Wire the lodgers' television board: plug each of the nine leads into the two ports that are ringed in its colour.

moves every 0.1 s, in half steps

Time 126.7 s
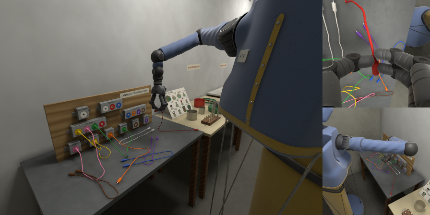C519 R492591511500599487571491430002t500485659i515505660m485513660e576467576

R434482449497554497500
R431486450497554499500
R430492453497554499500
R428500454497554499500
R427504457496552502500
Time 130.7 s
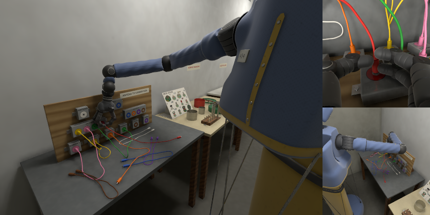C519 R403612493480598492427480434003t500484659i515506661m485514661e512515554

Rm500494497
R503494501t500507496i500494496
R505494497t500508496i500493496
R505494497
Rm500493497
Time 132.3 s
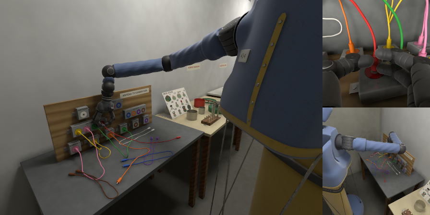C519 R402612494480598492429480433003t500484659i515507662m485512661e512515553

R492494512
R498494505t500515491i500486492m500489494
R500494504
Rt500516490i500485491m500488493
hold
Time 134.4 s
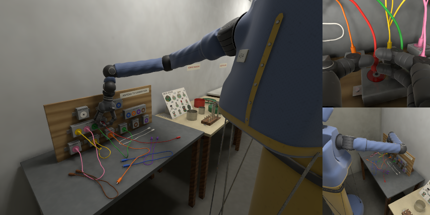C519 R405612492480598492427480434002t500485660i515507662m485511661e513514554

hold
hold
Rt500525481i500477484m500480487
hold
hold
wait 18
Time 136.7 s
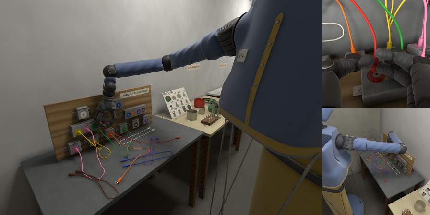C519 R405612492480598493427480434002t500485660i515507662m485511661e513514554

hold
hold
hold
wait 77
R518494483
R539490466
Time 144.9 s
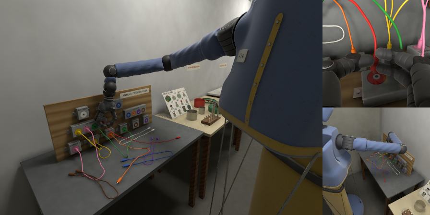C519 R407611490480598493427480434002t500485660i515507662m485511661e514514555

R562486447500498500500
R579486437501494497500
R591494434503482497500
R593504439504468494500
R594518455506460493500
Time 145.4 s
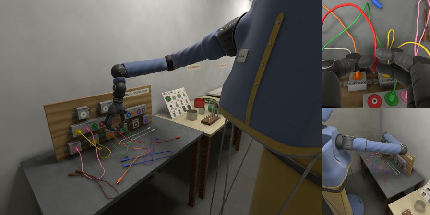C519 R429611475483598492439483422002t500485660i515507662m485511661e517513557

R593530472507456492500
R592542488507454492500
R587550497507452492500e520500510
R579560503508452494500
R571568507509454496500
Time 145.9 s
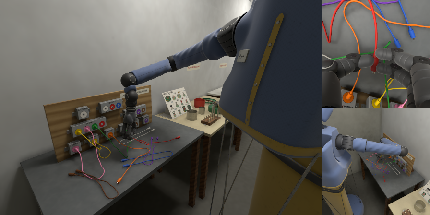C519 R451625473492600495477493403002t500485660i515507662m485511661e522514559

R560578505509456496500
R543584502510460498500
R524584500506470499500
R511576499504480500500
R504558500503490501500
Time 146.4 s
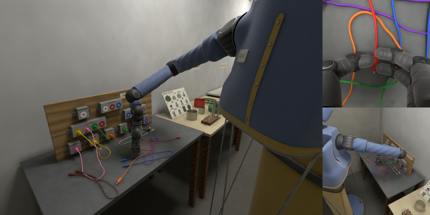C519 R459647474495600499506500400002t500485660i515507662m485511661e523523557

R501538497
R504518498
hold
hold
hold
hold
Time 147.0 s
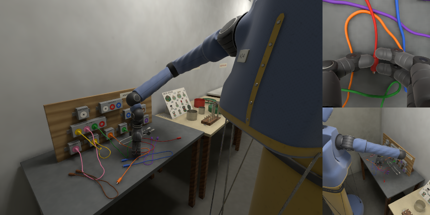C519 R459651474494600499506500400002t500485660i515507662m485511661e523526556

Rt500523483i500479486m500482488
Rt500513491i500492492m500492494
Rt500499498i500507497m500505498
Rt500492500i500514498m500510499
Rt500491500i500514499m500511500
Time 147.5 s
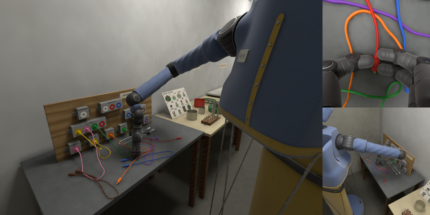C519 R459651474494600499506500400008t500483658i515513659m485515659e523526556

Ri500510501m500508501
Rt500498500i500503501m500503501
hold
R504488498t500501500m500499500
R511472499
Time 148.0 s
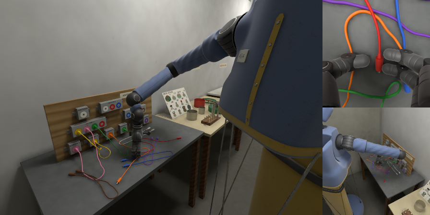C519 R459651474494600499506500400022t500477659i515522660m485522660e523525556

R520462500
R524464500
R522474499
R513486499
hold
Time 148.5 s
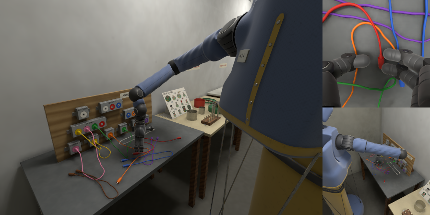C519 R464644474494600499506500400021t500477659i515522660m485521660e526521559

hold
R502498499
hold
hold
R502498499
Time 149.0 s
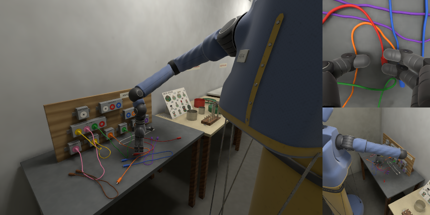C519 R464644475494600499506500400021t500477659i515522660m485521660e526521559

hold
R502498499
hold
hold
hold
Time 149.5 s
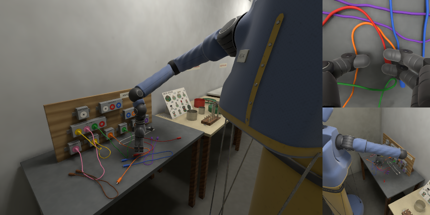C519 R464644475494600499506500400021t500477659i515522660m485521660e526521559

hold
hold
hold
hold
hold
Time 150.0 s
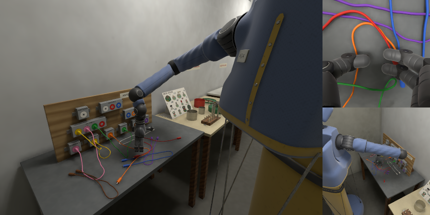C519 R464644475494600499506500400021t500477659i515522660m485521660e526521559

Re496490502
Re491484500
Re489480501
Re489478501
Re489478501
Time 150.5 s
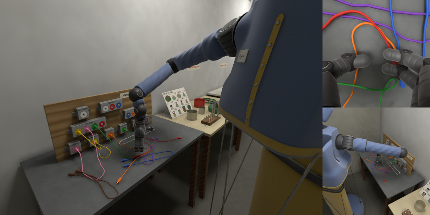C519 R464644475494600499506500400021t500477659i515522660m485521660e523517559

Re492480502
Re491482500
Re491482500
Re488480499
Re488480499
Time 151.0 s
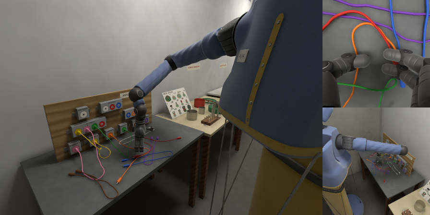C519 R464644475494600499506500400021t500477659i515522660m485521660e520512558

Re488478499
Re490482498
Re490482498
Re488478499
hold
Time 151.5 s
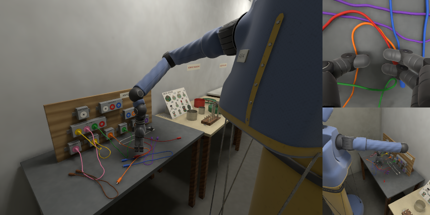C519 R464644475494600499506500400021t500477659i515522660m485521660e516507558

Re488480497
hold
R502496499e487480495
Re488478497
Re487478495
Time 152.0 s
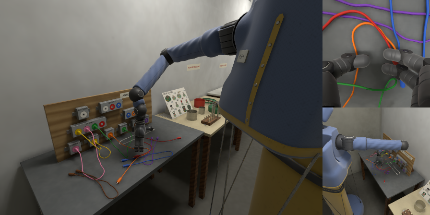C519 R464644475494600499506500400021t500477659i515522660m485521660e513502557

Re486480493
Re486480493
Re487478495
R502484499
R502462499502502499500
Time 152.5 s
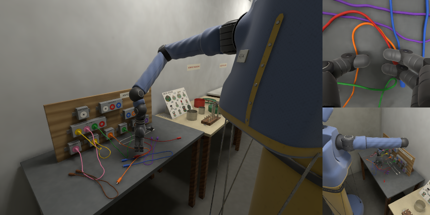C519 R464644475494600499506500400021t500477659i515522660m485521660e509496556

R511440504502514499500e519478513
R524428513500532500500e538468524
R540434525500548500500e557478533
R556452536500558500500e570488536
R566470542501562497500e573492539
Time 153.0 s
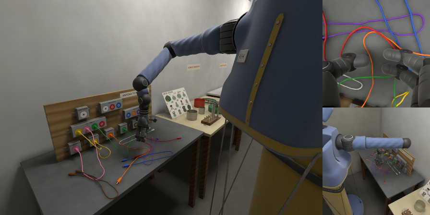C519 R471628480494600501473500404021t500477659i515522660m485521660e521490563

R567478544501566497500e570492532
R563484541502568499500
R562488539502568499500
R561490538499570498500
R560490538500570500500
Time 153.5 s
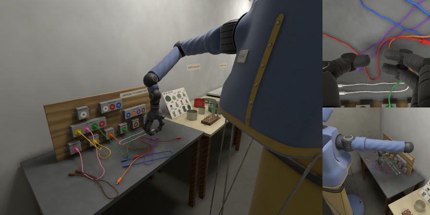C519 R487624491496600504426500433021t500477659i515522660m485521660e540489570

R561492540502570499500
R560494538502572499500
R559494537501572497500
R560494538499570498500
R562498539500570500500
